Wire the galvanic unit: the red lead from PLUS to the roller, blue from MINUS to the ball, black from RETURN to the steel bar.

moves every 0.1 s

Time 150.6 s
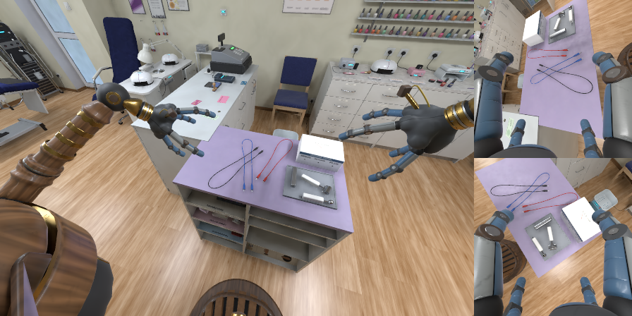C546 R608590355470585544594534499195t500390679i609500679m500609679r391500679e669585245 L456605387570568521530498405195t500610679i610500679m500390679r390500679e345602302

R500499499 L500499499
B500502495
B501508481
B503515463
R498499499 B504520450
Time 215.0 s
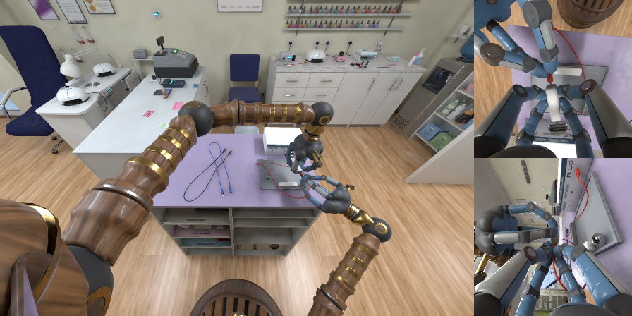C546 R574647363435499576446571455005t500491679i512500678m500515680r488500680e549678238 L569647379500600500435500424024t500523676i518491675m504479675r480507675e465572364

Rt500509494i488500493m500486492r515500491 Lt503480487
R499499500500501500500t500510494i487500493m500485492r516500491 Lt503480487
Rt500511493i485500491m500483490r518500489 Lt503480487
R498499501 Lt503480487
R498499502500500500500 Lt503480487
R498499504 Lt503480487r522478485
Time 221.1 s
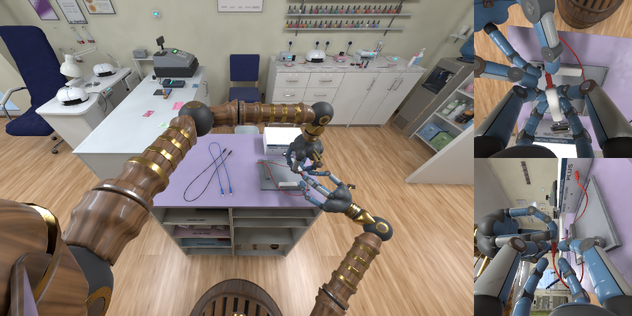C546 R576647363435499576446571455035t500473679i527500679m500527679r473500679e551678238 L569647379500600500435500424023t500522676i517489674m503479675r480508675e466572364

R519500487
R525500484t500500499
R526501483
R524500485 Lt501482489i479518486m491521487r520483487
R516499489 L498499500501499500500
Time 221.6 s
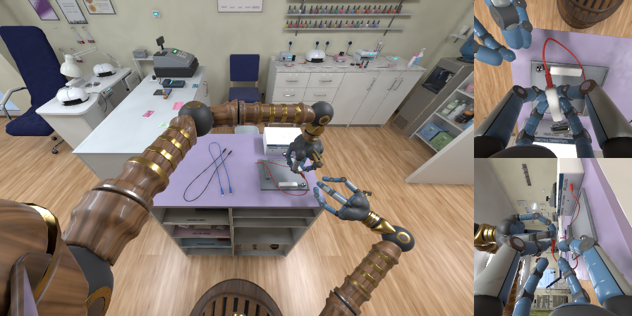C546 R588648356435498576446571455035t500473678i527500679m500527679r473500679e556678239 L569647379500600500435500424023t500522676i517489674m503479675r480508675e465572364

R507500494 L496500502501498500500
R502500497 L495500503500494500500e499506500
Re503500503 L494501504500488500500
L494502505500481500500
L494501505500475499500t501482489i479519486r520482488
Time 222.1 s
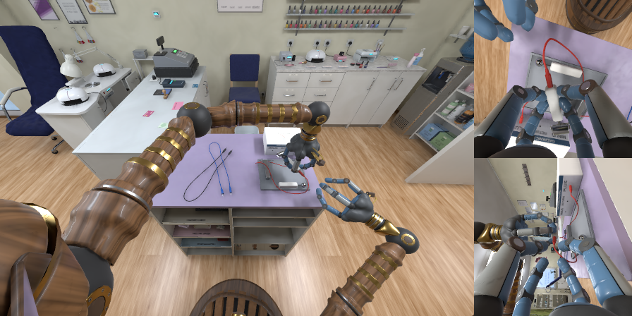C546 R591648354435499576446571455035t500473678i527500679m500527679r473500679e557678239 L567647381499600500451500413023t500522676i517489674m503479675r480508675e464573365

L493502504500470499500t501482489
L494501504500466500500t501482489
L494501504500464500500t501482489
L495500504501464500500t501482489e499505500
L495500504501464500500t501482489e500506500
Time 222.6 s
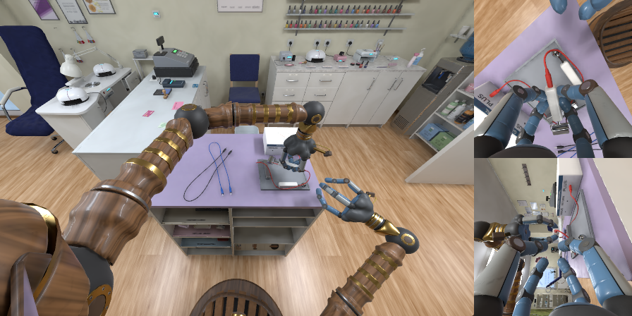C546 R591648354435499576446571455035t500473678i527500679m500527679r473500679e557678239 L564649384500600500514500401023t500522676i517489674m503479675r480508675e461575365

L494501504500463500500t501482489r520481488e499505500
L494501504500463500500t501481489e499504500
L494501504500464500500t501481489i479520486m490521488e499504500
L494502504500464500500t501481488m490521487e499505500
L494502504501463500500t501481488e499505500
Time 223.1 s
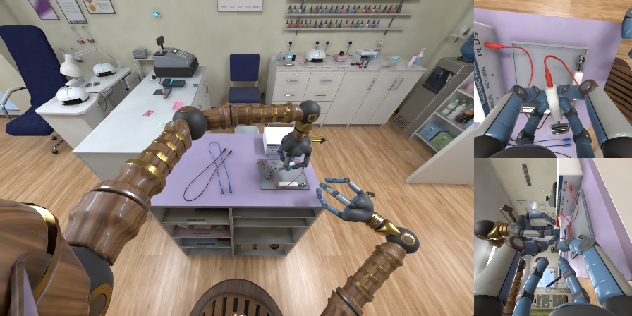C546 R591648354435499576446571455035t500473678i527500679m500527679r473500679e557678239 L561650387499600500580500440023t500522676i517489674m503479676r480508675e460576365

L495501504501463500500t501481488e498507499
L495501504500463500500t502481488e499506499
L494502504500463500500t502481488
L494502503500464500500t502481488
L495501503500464500500t502481488
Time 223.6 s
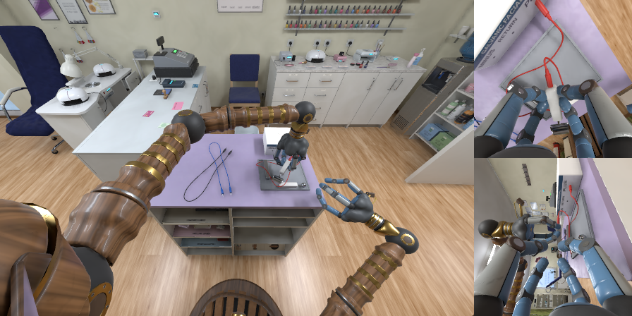C546 R591648354435499576446571455035t500473678i527500679m500527679r473500679e557678239 L559652390500600499600500508023t500522676i517489674m503479676r480508675e458580365

L495502504501463500500t502481488
L495502504501463500500t502481488r520480487
L494502504500463500500t502481488m489521487
L494502504500463500500t502481488
L495502504500463500500t502481488i479521485
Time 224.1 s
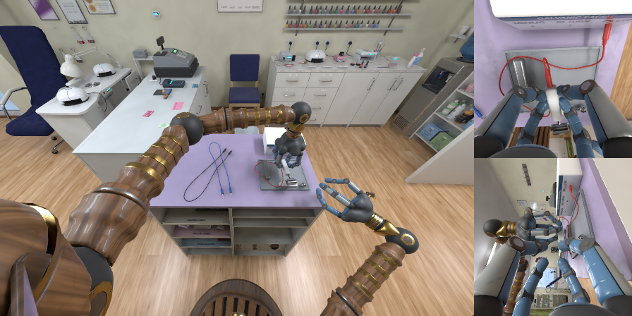C546 R591648354435499576446571455035t500473678i527500679m500527679r473500679e557678239 L557654392500600500569501572023t500522676i517489674m503479676r480508675e456582365

L496503503500464500500t502481488e500511498
L495503503500464500500t502481488e499512498
L495504503500463500500t502481488e499507499
L495503503500463500500t502481488r520480488e499506499
L495505503500464500500t502481488
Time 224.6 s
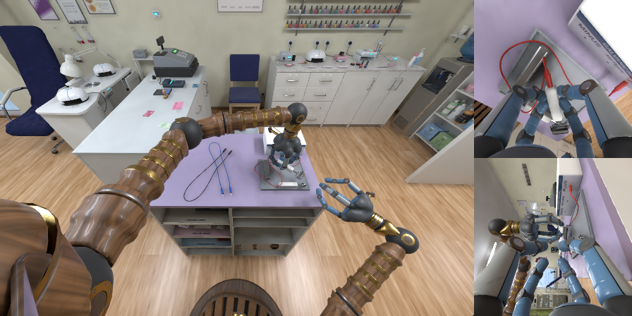C546 R591648354435499576446571455035t500473678i527500679m500527679r473500679e557678239 L555656395500600499505501600023t500522676i517489674m503479676r480508675e455586365

L494508504500467500500t502481488
L493514505500477500500t502481488
L494518505500488500500t502481488
L496517503500495500500t502481488
L498512500t502481488
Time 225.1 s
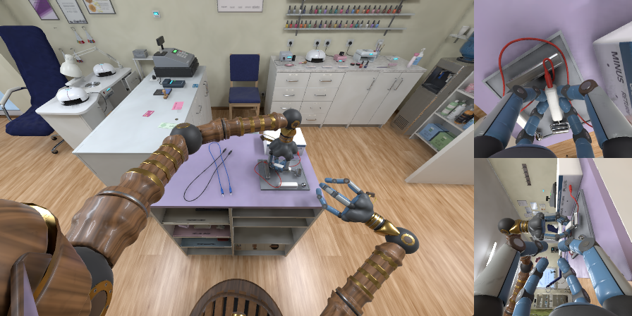C546 R591648354435499576446571455035t500473678i527500679m500527679r473500679e557678239 L553665397500600499474501597023t500522676i517489674m503479676r479508676e454591364

L499507499t502481488i479522486m488521487r520479487
L498505499t502481488
R499499500 L498506499t502481488
Lt501486491i482514489m496516491r517488490
Lt500495498i494504498m497506498r505496498
Lt500501500i501500500m499500500r499500500
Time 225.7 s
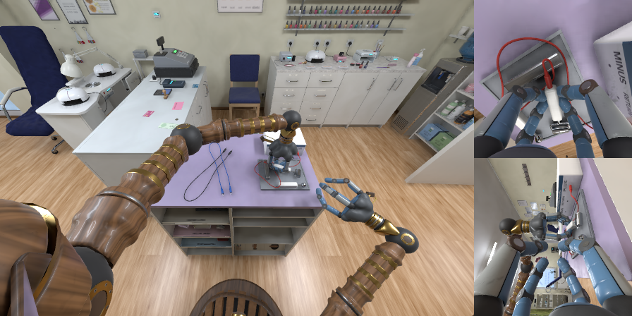C546 R591648354435499576446571455035t500473678i527500679m500527679r473500679e557678240 L553666398500600500474500597024t500522675i517488674m503478676r480508675e454592364

L498505499t500502500i501501500m499499500r498500500
Lt500502500i502501500m499499500r498499500
Lt500502500i502502500m499498499r497499500
Lt500504500i504502500m499497500r496499501
Li504502500m499496500r496499501
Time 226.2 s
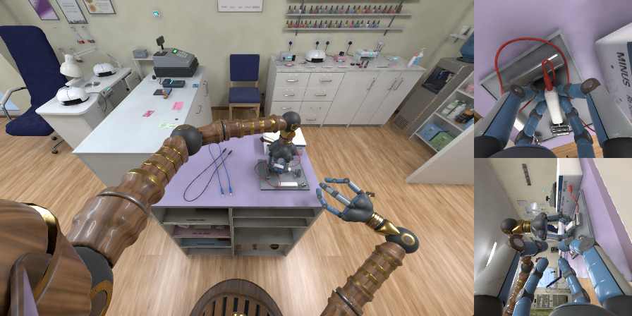C546 R591648354435499576446571455035t500473678i527500679m500527679r473500679e557678239 L552667397500600499474501597030t500525676i520487674m503475676r477509675e454592363

Lt500502500m500498500r496498500
Lt500499500r499499500
hold
Li499500500
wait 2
L499497499
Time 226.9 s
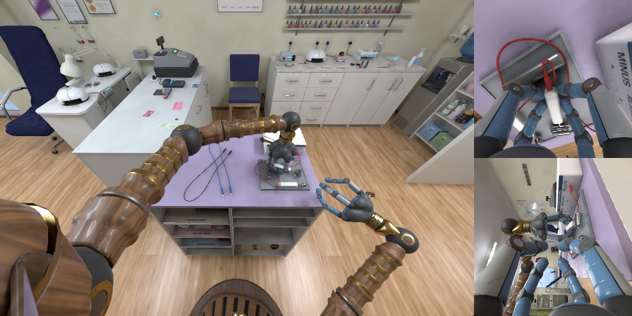C546 R591648354435499576446571455035t500473678i527500679m500527679r473500679e557678239 L552667397500600499474501597034t500526676i523489674m503473676r473507676e454592363

L499494499
L499488499
L499480499
L499466499
L499455499i501501500
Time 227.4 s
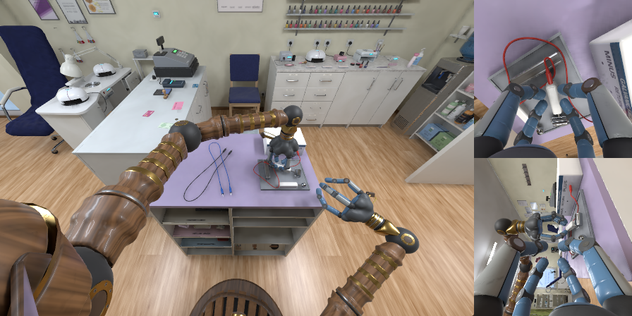C546 R591648354435499576446571455035t500473678i527500679m500527679r473500679e557678239 L552658397500600499474501597034t500526676i522489674m503473676r473507676e453588364

L499454499t500503502i506506503m499497502r497497502
L499460499t500505502i508508504m498495502r495495502
L499473499t500505502i508508504m498495502r495495502
L499486500t500504501i506505502r496496501
L499494499i504503501m499498501r497498501
